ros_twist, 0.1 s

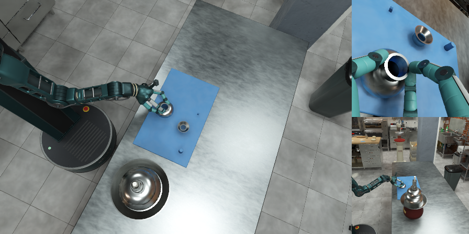R 563 316 960, 86 7 -50, 13 -99 8, 25, tips 0 -45 153, 5 3 151, -10 6 153. Base. Camera 802 -28 2019, -15 31 -94, 82 58 6

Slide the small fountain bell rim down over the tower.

twist: {linear: {x: 0.016, y: -0.032, z: 0.176}, angular: {x: 0.00, y: 0.00, z: 0.00}}
gripper: {position: 0.011}
thumb: {thumb_x: 0.000, thumb_y: 0.000, thumb_z: 0.000}
index: {index_x: 0.000, index_y: 0.000, index_z: 0.000}
middle: {middle_x: 0.000, middle_y: 0.000, middle_z: 0.000}
cmd_vel: {linear: {x: 0.000, y: 0.000}, angular: {z: 0.00}}
